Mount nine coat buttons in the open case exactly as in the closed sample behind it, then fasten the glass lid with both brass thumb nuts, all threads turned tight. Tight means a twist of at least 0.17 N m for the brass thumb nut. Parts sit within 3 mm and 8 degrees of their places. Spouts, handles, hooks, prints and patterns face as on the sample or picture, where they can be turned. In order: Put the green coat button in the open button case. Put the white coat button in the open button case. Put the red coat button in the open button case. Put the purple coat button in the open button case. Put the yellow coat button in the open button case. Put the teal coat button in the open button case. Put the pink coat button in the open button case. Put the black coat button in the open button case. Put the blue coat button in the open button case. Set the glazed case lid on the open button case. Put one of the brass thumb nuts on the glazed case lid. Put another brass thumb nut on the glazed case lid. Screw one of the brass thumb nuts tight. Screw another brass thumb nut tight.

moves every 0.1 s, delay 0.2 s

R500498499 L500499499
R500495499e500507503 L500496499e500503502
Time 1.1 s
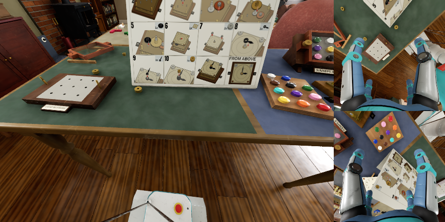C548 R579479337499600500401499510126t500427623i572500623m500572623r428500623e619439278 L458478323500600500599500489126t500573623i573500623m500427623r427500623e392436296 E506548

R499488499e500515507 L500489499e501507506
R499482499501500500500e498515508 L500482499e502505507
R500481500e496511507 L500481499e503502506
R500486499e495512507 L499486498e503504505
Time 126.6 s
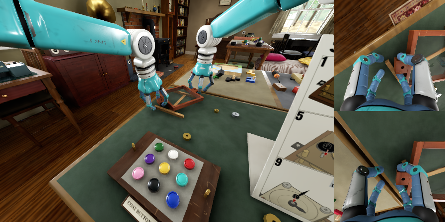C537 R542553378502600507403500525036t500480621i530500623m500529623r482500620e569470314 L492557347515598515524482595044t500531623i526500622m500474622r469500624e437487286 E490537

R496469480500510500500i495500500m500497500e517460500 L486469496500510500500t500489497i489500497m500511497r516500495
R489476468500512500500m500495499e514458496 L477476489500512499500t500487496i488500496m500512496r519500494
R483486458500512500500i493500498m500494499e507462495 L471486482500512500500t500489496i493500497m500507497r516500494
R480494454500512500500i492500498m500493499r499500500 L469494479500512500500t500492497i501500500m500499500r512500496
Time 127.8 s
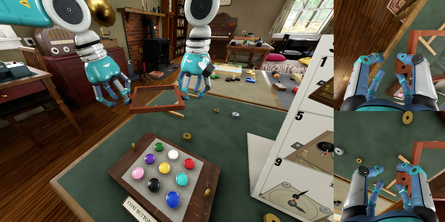C537 R521539334505600506425500566044t500473623i530500624m500531624r473500623e565436309 L462543328521598507564481574043t500531623i525500622m500475622r469500624e395480276 E490537

R477499458500512500500i487500496m500487496 L477498483500512500500t500491497i493500497m500507497
R480499463500512500500 L481499488500512500500t500493498i496500499m500504499r511500497
R484499468499513500500i486500495m500486495 L485499493500512500500t500495498i501500500m500499500r509500497
R488499473499513499500 L491499500500512500500t500496499i504500502m500496502r507500498
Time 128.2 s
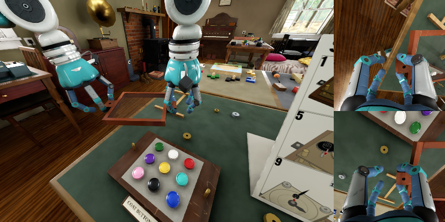C537 R510539316505600506438499578044t500473623i530500624m500530624r473500623e553430305 L451543320522598503577481561037t500530623i520500620m500480620r469500624e386479270 E490537

R492499479500511499500i485500495m500485495e481494491 L495498504500511501500t500497499i505500501m500495501r506500498
R496500487500507500500m500484495 L498498504500507501500i505500501m500495501r505500498
Ri485500495 Lt500497499i504500501m500496501r504500499
Ri484500495m500483494 Lt500494499i499500500m500501500r508500498
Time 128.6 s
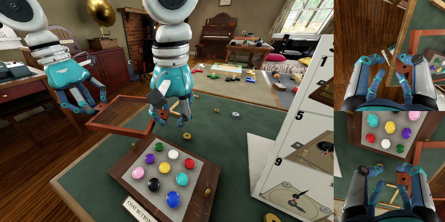C537 R505539305507600504452499588044t500473623i530500623m500530624r473500623e546428301 L448543320521598499586481548041t500531623i523500622m500477622r469500624e386479270 E490537

Lt500490497i493500498m500507498r513500496
Rm500482494 Lt500487496i487500495m500513495r519500494
R500499499i483500494 L502499500t500489497i491500497m500509497r516500495
Rm500481494 L503499499t500492498i499500500m500501500r512500497
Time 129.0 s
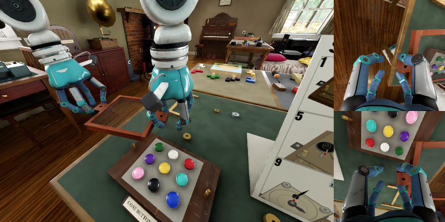C537 R505539305506600504453499588044t500473623i529500623m500530624r473500623e546428301 L448543320521598499587482547039t500530623i522500621m500478621r470500623e386479270 E490537

Rm500481493 Lt500494498i506500502m500495502r509500497
Ri482500494m500480493 L502498500t500495499i508500503m500492503r507500499
Lt500496498i507500502m500493502r505500498
Rm500480493 Lt500497499i505500502m500494502r504500499
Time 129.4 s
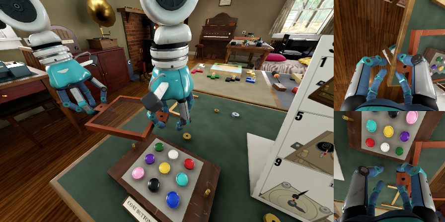C537 R505540305507600504453500588043t500473623i529500623m500530624r473500623e546429301 L448544320521598499586482547036t500530623i519500620m500482620r470500623e387479270 E490537

Ri481500493m500479492 Li504500501m500496501
Lt500496499i501500500m500499500r505500499
Rm500478492 Lt500494498i498500499m500502499r508500498 B496500496
Ri480500493 Lt500493498i496500498m500504498r510500497 B485500483
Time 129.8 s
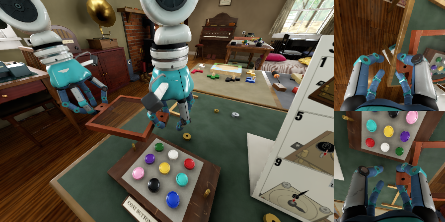C537 R505540305507600504453500588043t500473623i529500623m500530624r473500623e546429301 L449544320521598499586482547043t500531623i525500622m500475622r470500623e387479270 E490537

Rm500478491 Lt500492498i495500499m500505499r511500497 B470501465
Ri480500492m500477491 Li496500499m500504499 B458501451
R501497497i479500492 L502497496 B451500442
L501499500t500494498i501500500m500499500r508500497 B449499435
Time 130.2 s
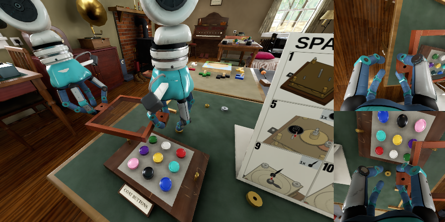C537 R505540305507600504453500588043t500473623i529500624m500529624r473500623e546429301 L449543320521598499586482547038t500530623i521500621m500479621r470500623e387479270 E490537

R500499501m500476491 Lt500495499i503500501m500497501r506500498 B453498434
Ri478500491m500476490 Lt500496499i505500502m500495502r505500499 B462496439
L500499500t500497499r504501499 B475495449
Rm500476490 Li504500501m500496501r503501499
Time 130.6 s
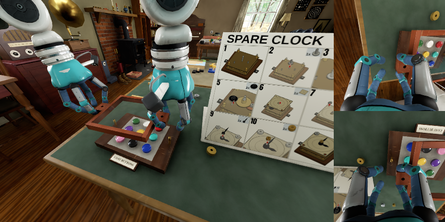C537 R506539305506600504453499588043t500473623i529500624m500529624r473500623e546429302 L449543321521598499586482547040t500531623i522500621m500478621r470500623e387479271 E490537

Ri477500491m500475490 Lt500497499
R499500502 L500500501t500496499i501500500m500499500r505501499
R497498498m500475489 L497498497t500493499i496500499m500504499r509501498
Ri476500490m500474489 Lt500490497i491500497m500509497r513501496
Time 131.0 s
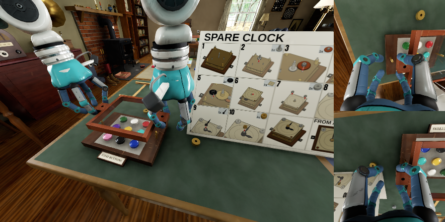C537 R506540305507600503453500588043t500473623i529500624m500529624r473500623e546428301 L449544320521598499586482547043t500531623i526500622m500474622r470500623e387479270 E490537

Lr513501496
Lt500493498i497500499m500503499r510501497
Ri475500490m500473488 L500499499t500495498i503500501m500497501r507501498
Lt500496499i506500502m500494502r506501499
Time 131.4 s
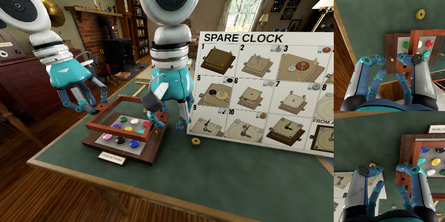C537 R505540305507600504453500588043t500473623i529500623m500529624r473500623e546429301 L449544320521598499586482547035t500530623i518500620m500482620r470500623e387479270 E490537

Ri475500489 Lt500497499i506500502m500494502r504501499
R499500499 L499499499i505500501m500495501r504501499 B500500500
R498502499i474500489m500472488 L498501499t500497499r503501499
R496506498499500501500m500472487 L496504499499500501500t500496499i501500500m500499500r505501499
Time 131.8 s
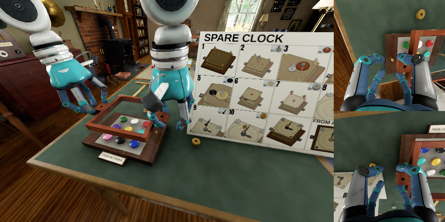C537 R505540305506600504453500588043t500473623i529500623m500529623r473500623e546429302 L448543320521598499586482547042t500531623i524500622m500476622r470500623e386479271 E490537

R493508496 L493507497499500502500t500493498i496500499m500504499r509501498
R492509495500501502500i474500488 L492507496t500490497i491500497m500509497r514501496
R493508497i473500488m500471487 L493506497500501501500r514501496
R496505498499500501500 L496503498t500492498i496500499m500504499r511501497
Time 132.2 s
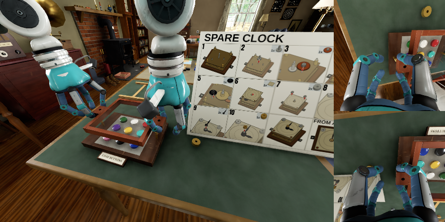C537 R502544304505600503453500588043t500473623i529500623m500529623r473500623e543432302 L446547319519598498587484547039t500530623i522500621m500478621r470500623e386480270 E490537

Rm500471486 L499500499500500501500t500494498i502500501m500498501r508501498
R500499499m500470486 Lt500495499i505500502m500495502r506501498
Ri472500487 Lt500496499i506500502m500494502r505501499
Lt500497499i506500502m500494502r504501499
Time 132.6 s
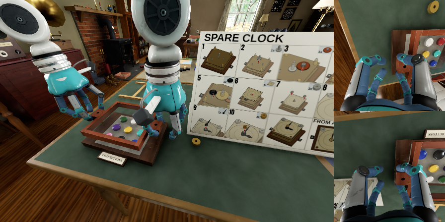C537 R501545303504600502453500588042t500473623i529500623m500529623r473500623e543434303 L445548319518598498587485547037t500531623i520500621m500480621r470500623e386480269 E490537

Rm500470485 Lt500497499i505500501m500495501r503501499
Ri471500487 L500498499499500500500r503501499
R500500500499500501500m500469485 L500499499i501500500m500499500r505501499
R500502500i471500486 L500501499t500493498i495500498m500505498r509501497
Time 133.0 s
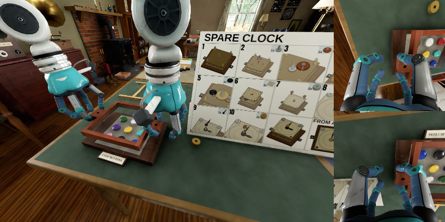C537 R501545303504600502453500588042t500473623i529500623m500529623r473500623e543434303 L445548319518598497587485547044t500531623i526500622m500474622r469500624e386480269 E490537

R500503499 L500503499t500490497i490500497m500510497r514501496
R500503499i470500486 L500504499t500489497r514501496
R500504499m500468484 L500504499t500491498i495500499m500505499r512501497
R500504499 L500503499t500493498i502500501m500498501r509501498
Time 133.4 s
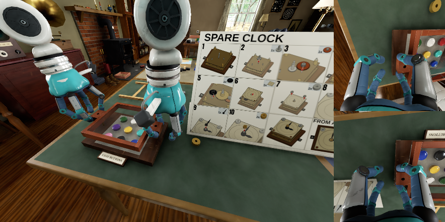C537 R501547303503600501453501588042t500473623i529500623m500529623r473500623e543436303 L445550319518598497587485547036t500530623i519500620m500481620r470500623e386481270 E490537

R500503499i470500485 L500503499t500495499i505500502m500495502r507501498
Ri469500485 Lt500496499i506500502m500494502r506501499
Lt500497499i506500502m500494502r505501499
Rm500467483 Lr504501499
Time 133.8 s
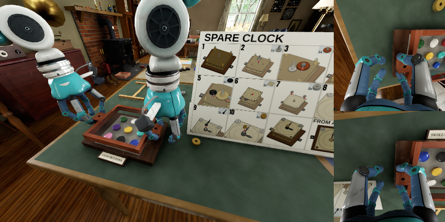C537 R501549303503600501453501588042t500473623i529500623m500529623r473500623e542437304 L445551319518598497587485547039t500531624i521500621m500479621r470500624e387482269 E490537

Ri469500484 Lt500497499i504500501m500496501r503501499
Lt500497499
Ri468500484
L501498499
Rm500466482 Lt500496499i499500500m500501500r505501499
Ri468500483 Lt500494499i497500499m500503499r508501498
Ri467500483 Li496500499m500504499
Lt500495498i498500499m500502499r507501498
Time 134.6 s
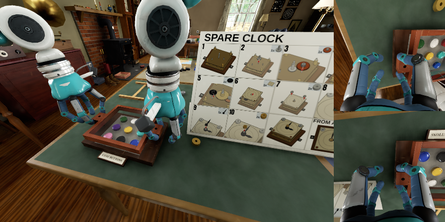C537 R501549303503600501453501588042t500473623i529500623m500529623r473500623e542437304 L445551319518598497587485547042t500531624i524500622m500476622r470500624e386482269 E490537

Rm500465482 Lt500497499i501500500m500499500r505501499
R501498499 L501497499i503500501m500497501r504501499
R501496499i466500482m500465481 L501496499t500497499r503501499
R501498500501501500500 L501498499
R500501499 L501501499r504501499
R500503499 L501503499t500496499i499500499m500501499r506501498
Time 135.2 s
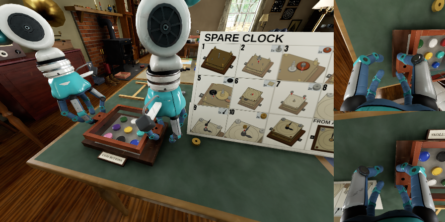C537 R502549304503600502453500588042t500473623i529500623m500529623r473500623e542436303 L445551319518598497587485547044t500531623i526500623m500474623r469500624e386482270 E490537

R500502500i466500481 L500502500t500494499i496500499m500504499r508501498
R500501500 L500501500t500493498i495500498m500505498r509501497
R499500499i465500481 L500500499
Lt500495498i499500499m500501499r507501498
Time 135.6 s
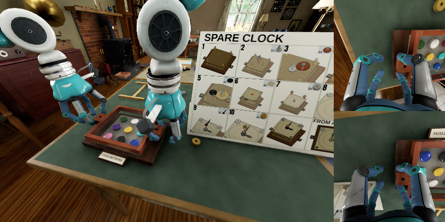C537 R502550304503600502454500589042t500473623i529500623m500529623r473500623e542438304 L445552319518598497587485547041t500531623i524500622m500476622r470500623e387483270 E490537

R500499498 L500499498t500496499i502500501m500498501r506501499
Li503500501m500497501r505501499
R501499499500500500500 L501499499t500495499i501500501m500499501r507501499
Ri465500480 Lr507501498
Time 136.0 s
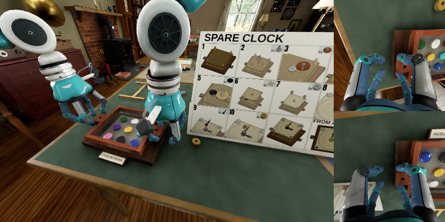C537 R502550303503600502454500589042t500473623i529500623m500529623r473500623e542438303 L445553319518598497587485547041t500531623i524500622m500476622r470500623e387483270 E490537

R500500501 L501499500r506501499
R500501500 L500500500t500496499i501500500m500499500r505501499
R500502499m500465480 L500502499t500497499i502500500m500498500r504501499
Li503500500m500497500r503501499
Lt500498499
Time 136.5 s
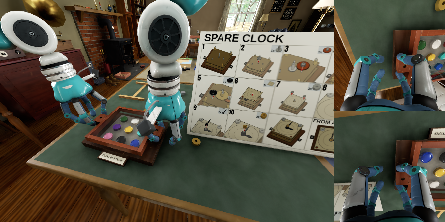C537 R502551304503600502454500589042t500473623i529500623m500529623r473500623e541439304 L445553319518598497587485547041t500531623i524500622m500476622r469500624e387484270 E490537

Lt500496499i501500500m500499500r505501499
Lt500492498i495500499m500506499r510501497
R499499499 L500499499t500489497i489500497m500511497r516501495
R500501499 L500501499t500487496i487500496m500513496r518501494
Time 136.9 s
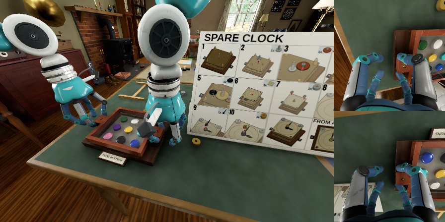C537 R502552303503600502453500589042t500473623i529500623m500529623r473500623e541439304 L445554319518598497587485547043t500531623i525500622m500475622r470500624e387484270 E490537

R500503499499500500500t500498500i466500481m500466481r498500500 L500504499t500490497i493500498m500506498r514501496
R501504499t500490500i474500485m500474485r490500500 L501506499t500496498i502500500m500498500r506500498
R501504499t500483499i482500489m500482489r483500500e495504499 L501505499t500501500i508500502m500493502r499500500
R501503499t500485500i485500491m500485491 L500503499t500502500i509500502m500492502r498500500
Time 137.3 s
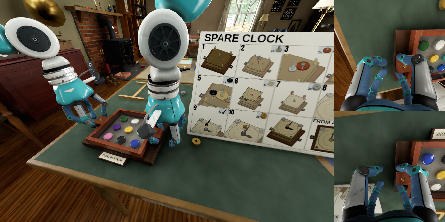C537 R502553303503600501453501588045t500470624i529500623m500529623r471500623e541440304 L445556319518598497587485547033t500530623i516500619m500484619r470500623e388485270 E490537

R501501499i487500493m500487493 Lt500503500i508500502m500492502r497500500
Rt500497500i490500494m500490495 L500500499t500504500i507500501m500493501r496500500
R501500499i492500496m500492497 L499500499t500509500i514500502m500486502r490500500
R501499498i495500498m500495498 L498500499t500513500i518500502m500482502r488500500
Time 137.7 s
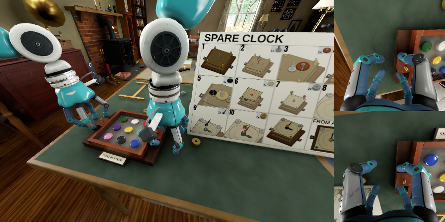C537 R502555303503600501453501589061t500456623i530500620m500530620r457500623e540441304 L445557319518598497587485547045t500534623i525500621m500475621r467500624e388485270 E490537

R502499498i497500499m500497499 Lt500509500i516500501m500484501
Ri499500500m500499500 L498498500
R502498499i502500501m500502501 Lm500495500
R503498498i504500501m500504501 L498498500m500497500
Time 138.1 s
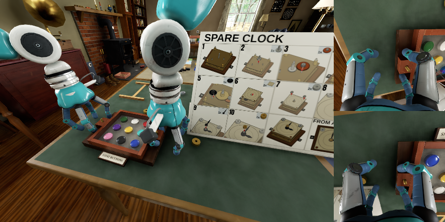C537 R502555303503600501453501588062t500456623i531500620m500531620r456500623e540441304 L444558319518598497587485547073t500545623i542500623m500458623r456500624e388486269 E490537

R503498498i506500502m500506502 L498498500
R503497499i508500502m500507502 L498497500
R502496499i509500502m500509502 L498496500t500499500
R502496499i507500501m500507501 L499496500
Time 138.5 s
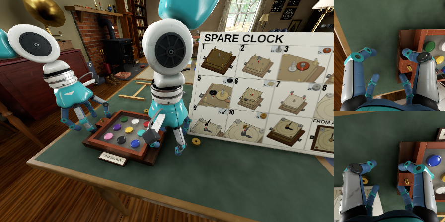C537 R503555303503600501453501588068t500456623i537500622m500537622r456500623e541440304 L443557319518598497587485547076t500545623i544500623m500456623r455500623e387485269 E490537

Ri505500500m500505500
L500498499
hold
hold
Re507507505
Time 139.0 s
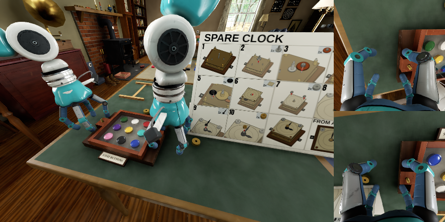C537 R504554303503600501453501588075t500456623i544500623m500544623r456500623e541439304 L443557319518598497587485547075t500544623i544500623m500456623r455500623e387485269 E490537

R499499499e519515512
Re527523516
Re528526515
R500498499e527530513
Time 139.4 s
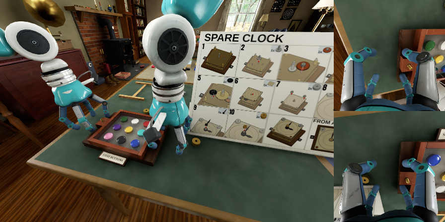C537 R504554303503600501454501589075t500456623i545500623m500544623r456500623e548445308 L443556319518598497587485547075t500544623i544500623m500456623r455500623e387485269 E490537

R499498498e527532511
Re525534508 Le500500500
R500499500e520530505
Re510516502
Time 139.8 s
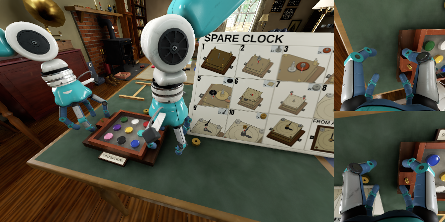C537 R504554303504600500454501589075t500456623i545500623m500544623r456500623e560458313 L443557319518598497587485547075t500544623i544500623m500456623r455500623e387485269 E490537

hold
hold
hold
R500492499501499501500t500505500i495500500m500495500r505500500 L500495499t500495500i495500500m500505500r505500500
R501483499500498501500t500512500i488500500m500488500r512500500 L500491499499499500500t500488500i488500500m500512500r512500500
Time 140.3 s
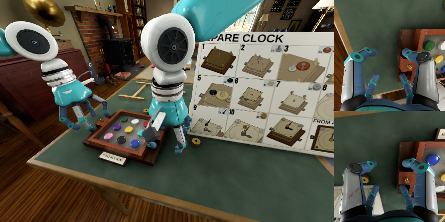C537 R504554303504600500454501589075t500456623i545500623m500544623r456500623e563462313 L443556319518598497587485547075t500544623i544500623m500456623r455500623e387485269 E490537

R503472498500498501500t500512500i488500500m500488500r512500500 L500485499500492501500t500488500i488500500m500512500r512500500
R509468497500498501500t500512500i488500500m500488500r512500500 L501480500500485502500t500488500i488500500m500512500r513500500
R524476495500498501500t500511500i488500500m500488500r512500500 L504474500500482502500t500497500i494500500m500506500r507500500
R538490493500498501500t500503499i496500499m500496499r504500499 L508472501500481502500t500494498i492500498m500508498r509500497
